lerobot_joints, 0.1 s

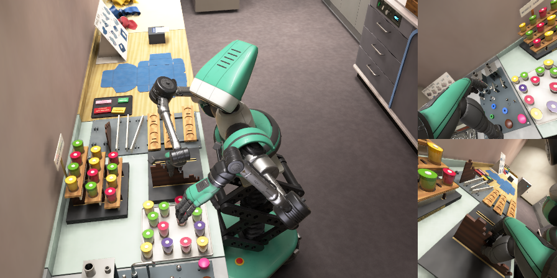R joints 130 -10 -104 92 -64 114 8, 371 60 84, 8 -7 -99, -2 -100 7, 1, tips 15 37 124, 21 54 126, 4 53 125, -13 51 122, -28 50 109. L joints -56 77 125 107 99 -105 7, 345 488 312, 0 0 -100, -100 0 0, 96, tips 15 12 123, 21 -106 124, 4 -106 125, -13 -107 122, -28 -104 102. Torso joints 145. Base. Camera 510 1339 1297, -18 -75 -63, -97 25 -2
{"right_j1.pos": 130.1, "right_j2.pos": -10.2, "right_j3.pos": -103.6, "right_j4.pos": 91.6, "right_j5.pos": -64.4, "right_j6.pos": 113.7, "right_j7.pos": 7.5, "right_grip.pos": 1, "right_thumb_x.pos": 14.5, "right_thumb_y.pos": 37.0, "right_thumb_z.pos": 124.0, "right_index_x.pos": 20.9, "right_index_y.pos": 53.9, "right_index_z.pos": 125.6, "right_middle_x.pos": 4.1, "right_middle_y.pos": 52.9, "right_middle_z.pos": 125.4, "right_ring_x.pos": -12.8, "right_ring_y.pos": 50.9, "right_ring_z.pos": 122.2, "right_little_x.pos": -28.1, "right_little_y.pos": 49.7, "right_little_z.pos": 109.4, "left_j1.pos": -56.3, "left_j2.pos": 77.3, "left_j3.pos": 124.8, "left_j4.pos": 107.0, "left_j5.pos": 99.0, "left_j6.pos": -104.9, "left_j7.pos": 6.7, "left_grip.pos": 100, "left_thumb_x.pos": 15.0, "left_thumb_y.pos": 12.0, "left_thumb_z.pos": 123.1, "left_index_x.pos": 21.1, "left_index_y.pos": -105.7, "left_index_z.pos": 124.2, "left_middle_x.pos": 4.0, "left_middle_y.pos": -106.2, "left_middle_z.pos": 125.3, "left_ring_x.pos": -12.6, "left_ring_y.pos": -106.9, "left_ring_z.pos": 121.5, "left_little_x.pos": -28.2, "left_little_y.pos": -104.4, "left_little_z.pos": 102.2, "t1.pos": 144.8, "forward.pos": 0.0, "left.pos": 0.0, "turn_left.pos": 0.0}

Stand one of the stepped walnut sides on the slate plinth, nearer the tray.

{"right_j1.pos": 129.8, "right_j2.pos": -9.4, "right_j3.pos": -103.2, "right_j4.pos": 91.7, "right_j5.pos": -64.5, "right_j6.pos": 113.7, "right_j7.pos": 7.0, "right_grip.pos": 0, "right_thumb_x.pos": 14.0, "right_thumb_y.pos": 51.1, "right_thumb_z.pos": 119.0, "right_index_x.pos": 19.8, "right_index_y.pos": 44.2, "right_index_z.pos": 121.8, "right_middle_x.pos": 4.5, "right_middle_y.pos": 50.0, "right_middle_z.pos": 124.3, "right_ring_x.pos": -12.1, "right_ring_y.pos": 48.2, "right_ring_z.pos": 120.4, "right_little_x.pos": -28.0, "right_little_y.pos": 49.7, "right_little_z.pos": 109.4, "left_j1.pos": -56.2, "left_j2.pos": 77.5, "left_j3.pos": 125.1, "left_j4.pos": 106.8, "left_j5.pos": 99.0, "left_j6.pos": -105.2, "left_j7.pos": 6.7, "left_grip.pos": 100, "left_thumb_x.pos": 15.0, "left_thumb_y.pos": 12.0, "left_thumb_z.pos": 123.1, "left_index_x.pos": 21.1, "left_index_y.pos": -105.7, "left_index_z.pos": 124.2, "left_middle_x.pos": 4.0, "left_middle_y.pos": -106.2, "left_middle_z.pos": 125.3, "left_ring_x.pos": -12.6, "left_ring_y.pos": -106.9, "left_ring_z.pos": 121.5, "left_little_x.pos": -28.2, "left_little_y.pos": -104.4, "left_little_z.pos": 102.2, "t1.pos": 143.1, "forward.pos": -0.1, "left.pos": 0.0, "turn_left.pos": 0.0}
